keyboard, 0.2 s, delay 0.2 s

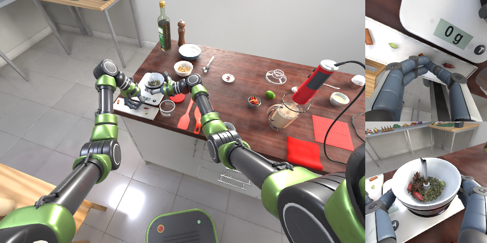R -147 637 667, -71 35 61, 65 0 76, 99, tips 0 -57 145, 12 59 147, -12 58 146. L -239 674 544, 0 100 0, 100 0 1, 0, tips 0 6 142, 12 -2 140, -12 -3 141. Base. Head -9 56. Camera 696, 0 83 55, 100 0 0

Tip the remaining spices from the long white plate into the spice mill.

R> x15 L> r6 q5 z26 thumb 0 6 -3 index 0 0 1 middle 0 -1 1
